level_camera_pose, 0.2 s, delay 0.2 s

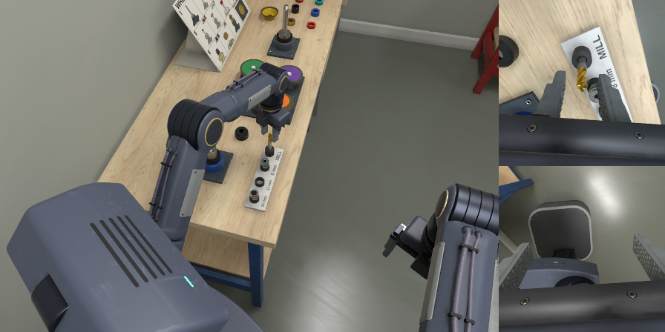R 288 703 257, 0 100 0, 71 0 -71, 110. L 39 922 777, 0 100 -1, 71 -1 -71, 34. Base. Camera 1030, -2 81 58, 100 3 0
R572676314500600500571500429110 L510730444500600499571499429034 B500500500

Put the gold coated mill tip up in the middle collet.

L510737444500600500571499429034
